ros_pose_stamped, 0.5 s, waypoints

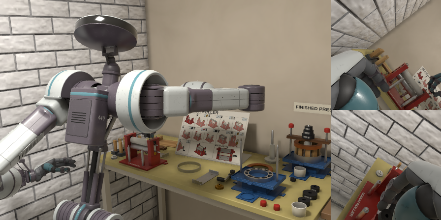R 463 86 193, -1 1 -100, 18 98 1, 17, tips 21 38 153, 34 75 155, 9 76 154. L 135 370 82, 46 -89 -4, -89 -46 -3, 60, tips 21 -18 153, 30 -98 155, 6 -98 154. Base. Camera -933 -864 675, 84 50 -20, 51 -86 -5
right_pose: {position: {x: 0.4626, y: 0.0861, z: 0.1930}, orientation: {x: -0.092, y: -0.996, z: -0.005, w: 0.007}}
right_gripper: {position: 0.0168}
right_thumb: {thumb_x: 0.0214, thumb_y: 0.0383, thumb_z: 0.1527}
right_index: {index_x: 0.0338, index_y: 0.0747, index_z: 0.1546}
right_middle: {middle_x: 0.0094, middle_y: 0.0764, middle_z: 0.1539}
left_pose: {position: {x: 0.1354, y: 0.3695, z: 0.0822}, orientation: {x: 0.610, y: -0.386, z: 0.596, w: 0.350}}
left_gripper: {position: 0.0598}
left_thumb: {thumb_x: 0.0215, thumb_y: -0.0179, thumb_z: 0.1534}
left_index: {index_x: 0.0297, index_y: -0.0983, index_z: 0.1548}
left_middle: {middle_x: 0.0059, middle_y: -0.0980, middle_z: 0.1545}
base: {forward: 0.0000, left: 0.0000, turn_left: 0.000}

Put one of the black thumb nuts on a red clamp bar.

right_pose: {position: {x: 0.4631, y: 0.0854, z: 0.1819}, orientation: {x: -0.092, y: -0.996, z: -0.014, w: 0.010}}
right_gripper: {position: 0.0019}
right_thumb: {thumb_x: 0.0224, thumb_y: 0.0479, thumb_z: 0.1501}
right_index: {index_x: 0.0328, index_y: 0.0691, index_z: 0.1530}
right_middle: {middle_x: 0.0091, middle_y: 0.0724, middle_z: 0.1522}
left_pose: {position: {x: 0.1353, y: 0.3695, z: 0.0820}, orientation: {x: 0.610, y: -0.387, z: 0.596, w: 0.350}}
left_thumb: {thumb_x: 0.0215, thumb_y: -0.0182, thumb_z: 0.1534}
left_index: {index_x: 0.0297, index_y: -0.0985, index_z: 0.1548}
left_middle: {middle_x: 0.0059, middle_y: -0.0979, middle_z: 0.1545}
base: {forward: 0.0000, left: 0.0001, turn_left: 0.000}
